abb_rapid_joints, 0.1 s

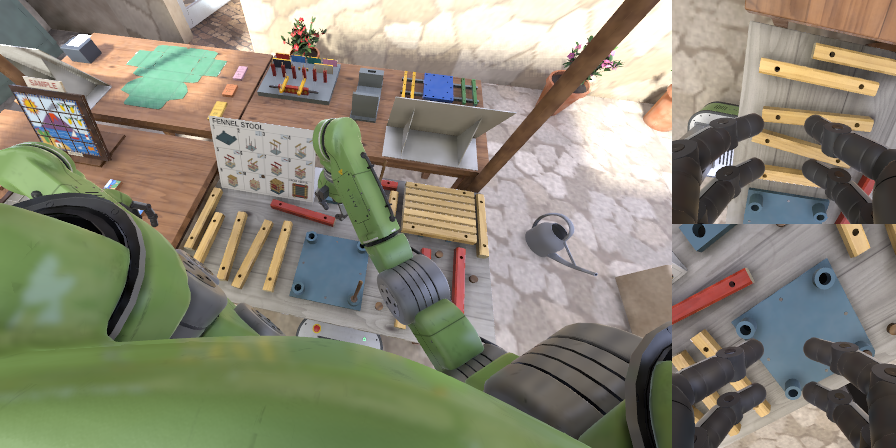R joints -38 -4 72 44 120 149 -82, 437 85 309, -1 0 -100, -52 -86 0, 28, tips 19 -22 146, 18 22 146, -18 22 146, -18 -22 146. L joints 65 -21 90 47 114 155 -121, 250 562 332, 0 -1 -100, 98 18 0, 28, tips 18 22 147, 18 -22 147, -18 -22 146, -18 22 146. Torso joints 825. Base. Camera 93 16 911, 43 9 -90, 20 -98 0
T_ROB_R: MoveAbsJ [-38.1,-3.7,72.4,44.2,119.5,148.9,-81.6], vmax, fine, tool0;
T_ROB_R: g_MoveTo 27.6;
T_ROB_R: Set_thumb [18.6,-21.6,146.4];
T_ROB_R: Set_index [18.4,22.0,146.3];
T_ROB_R: Set_middle [-18.4,21.6,146.3];
T_ROB_R: Set_ring [-18.4,-22.0,146.2];
T_ROB_L: MoveAbsJ [65.3,-21.0,89.7,46.6,114.1,155.0,-121.2], vmax, fine, tool0;
T_ROB_L: g_MoveTo 28.1;
T_ROB_L: Set_thumb [18.4,21.7,146.9];
T_ROB_L: Set_index [18.4,-22.3,146.9];
T_ROB_L: Set_middle [-18.4,-22.2,146.4];
T_ROB_L: Set_ring [-18.4,22.2,146.5];
Set_torso [825.1];
Set_base [0.0,0.0,0.0];

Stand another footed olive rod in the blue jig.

T_ROB_R: MoveAbsJ [-32.0,3.9,67.0,41.6,120.0,148.3,-76.8], vmax, fine, tool0;
T_ROB_R: g_MoveTo 27.7;
T_ROB_R: Set_thumb [18.6,-21.5,146.4];
T_ROB_R: Set_index [18.4,22.5,146.4];
T_ROB_R: Set_ring [-18.4,-22.0,146.1];
T_ROB_L: MoveAbsJ [65.3,-21.0,89.7,46.5,114.1,155.1,-121.2], vmax, fine, tool0;
T_ROB_L: Set_thumb [18.4,22.2,147.0];
T_ROB_L: Set_index [18.4,-22.2,147.0];
T_ROB_L: Set_middle [-18.4,-21.7,147.1];
T_ROB_L: Set_ring [-18.4,21.7,147.1];
Set_base [0.0,-0.1,0.0];
